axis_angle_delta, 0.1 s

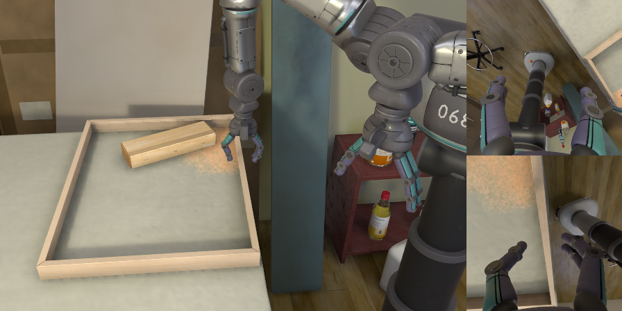R 108 -398 71, 0 0 -100, -70 71 0, 41, tips 0 -27 96, 8 25 97, -8 25 97. L 272 -45 277, 0 0 -100, 0 -100 0, 83, tips 0 50 96, 8 -49 97, -8 -49 97. Camera 726 118 630, -62 -54 -57, -66 75 0

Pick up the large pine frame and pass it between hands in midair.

right position: -0.2 -0.1 -0.9; rotation: -0.08 -0.09 0.99 1.5; gripper: 4.2; thumb: 0.0 -0.1 0.0; index: 0.0 0.1 0.0; middle: 0.0 0.1 0.0
left position: 0.0 0.0 0.0
